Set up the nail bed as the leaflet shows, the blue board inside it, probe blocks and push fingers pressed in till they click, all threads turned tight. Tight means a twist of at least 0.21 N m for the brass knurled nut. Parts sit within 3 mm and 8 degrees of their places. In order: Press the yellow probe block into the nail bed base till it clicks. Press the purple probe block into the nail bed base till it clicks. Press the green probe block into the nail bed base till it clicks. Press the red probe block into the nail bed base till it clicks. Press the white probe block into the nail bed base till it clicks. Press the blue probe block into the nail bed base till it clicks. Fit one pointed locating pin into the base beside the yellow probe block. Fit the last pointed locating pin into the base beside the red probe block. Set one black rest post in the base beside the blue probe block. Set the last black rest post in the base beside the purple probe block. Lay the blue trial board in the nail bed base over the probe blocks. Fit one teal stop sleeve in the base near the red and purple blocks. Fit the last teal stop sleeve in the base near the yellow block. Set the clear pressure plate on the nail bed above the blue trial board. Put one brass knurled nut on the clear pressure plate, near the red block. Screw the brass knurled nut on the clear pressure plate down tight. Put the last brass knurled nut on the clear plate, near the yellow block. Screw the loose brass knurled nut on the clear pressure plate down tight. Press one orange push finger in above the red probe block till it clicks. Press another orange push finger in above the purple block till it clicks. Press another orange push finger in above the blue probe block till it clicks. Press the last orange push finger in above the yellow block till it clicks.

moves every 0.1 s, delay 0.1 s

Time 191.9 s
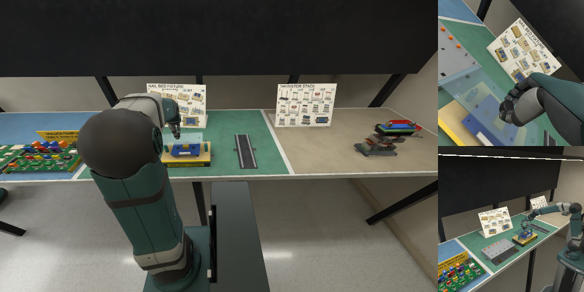C543 R443615400500600500485500599023t515527624i521564626m504565625e465532290 E408543

hold
hold
hold
R509494500501502500500
R517490500502504500500
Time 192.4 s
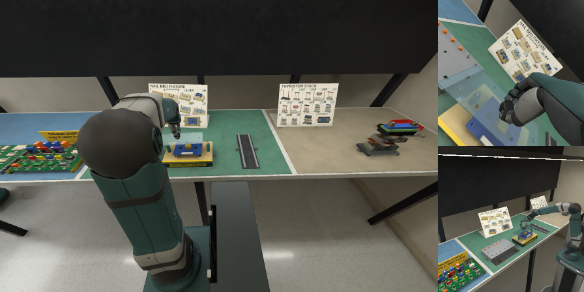C543 R443615400500600500485500599023t515527624i521564626m504565625e463532290 E408543

R526495500503505500500
R529506500503506500500
R521514501
R510514501
R504510500
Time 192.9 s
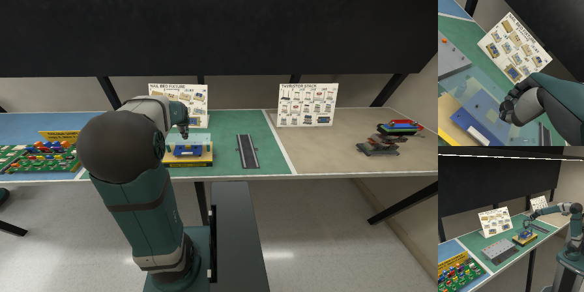C543 R453616400500600504493496600023t515527624i521564626m504565625e465531288 E408543

R502503500501500500500
hold
hold
hold
hold
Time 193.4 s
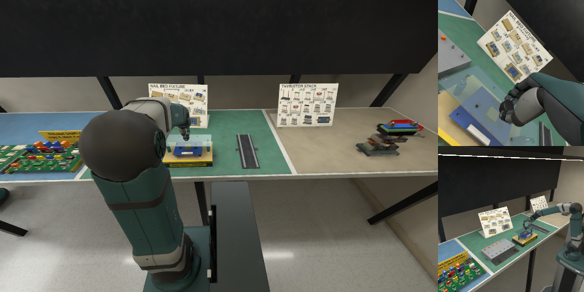C543 R454618401500600505493495600023t515527624i521564626m504565625e465531289 E408543

hold
hold
R499500499
hold
R500499500
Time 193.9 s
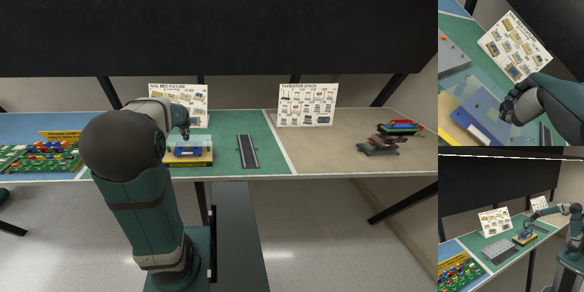C543 R454618400500600505493495600023t515527624i521564626m504565625e465531289 E408543

hold
hold
R500500499499499499500
R499500499499498498500
hold
